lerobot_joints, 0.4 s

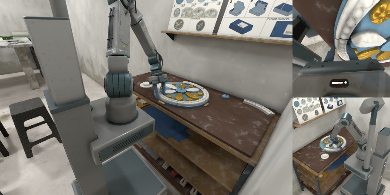R joints -60 28 -42 133 -6 39 -54, 369 45 47, -9 -43 -90, 98 -21 0, 41. Torso joints 403. Base. Camera -199 -502 458, 55 68 -49, 78 -62 2
{"j1.pos": -59.6, "j2.pos": 28.0, "j3.pos": -42.1, "j4.pos": 133.4, "j5.pos": -5.8, "j6.pos": 38.9, "j7.pos": -53.9, "grip.pos": 37, "t1.pos": 402.5, "forward.pos": 0.0, "left.pos": 0.0, "turn_left.pos": 0.0}

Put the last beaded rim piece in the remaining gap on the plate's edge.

{"j1.pos": -60.3, "j2.pos": 25.9, "j3.pos": -43.6, "j4.pos": 133.0, "j5.pos": -7.0, "j6.pos": 40.9, "j7.pos": -53.0, "grip.pos": 37, "t1.pos": 402.6, "forward.pos": 0.0, "left.pos": 0.0, "turn_left.pos": 0.0}
